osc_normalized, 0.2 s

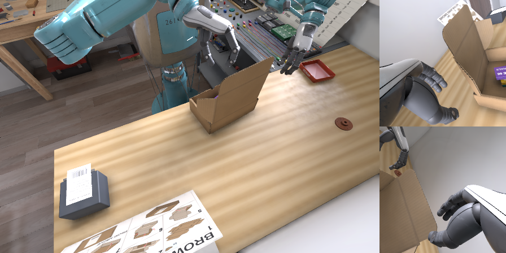R 551 -86 1062, 34 1 -94, 79 55 29, 34, tips 15 22 124, 21 71 125, 4 72 125. L 579 193 942, -5 -24 -97, -73 67 -13, 46, tips 15 -16 124, 21 -77 126, 4 -77 125. Base. Camera 867 -354 1369, -48 25 -84, 51 86 -4

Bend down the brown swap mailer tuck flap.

[0.042, 0.083, 0.006, 0.134, -0.001, -0.351, 0.25, 0.006, 0.000, 0.000, -0.006, 0.003, 0.000, 0.000, 0.000, 0.000, 0.061, 0.009, -0.057, -0.123, 0.174, 0.260, 0.04, 0.000, 0.000, 0.000, 0.000, 0.000, 0.000, 0.000, 0.000, 0.000, 0.000, 0.000, 0.000]
